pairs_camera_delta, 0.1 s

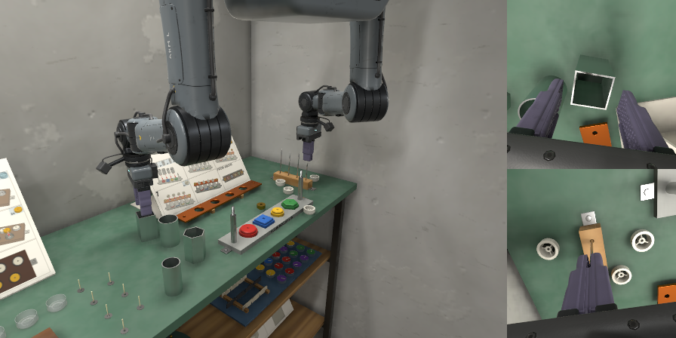R 203 -44 1243, 0 94 35, -63 28 -72, 2. L -306 101 924, 0 94 35, -48 -31 82, 62. Base. Camera 521, 0 -94 -35

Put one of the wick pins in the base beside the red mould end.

R: position x=+0 y=-17 z=-6 grip=-2 | L: position x=+0 y=+0 z=+0 rotation rx=+0.0 ry=+0.0 rz=+0.1 | base forward=+0 left=+0 turn_left=+0.0
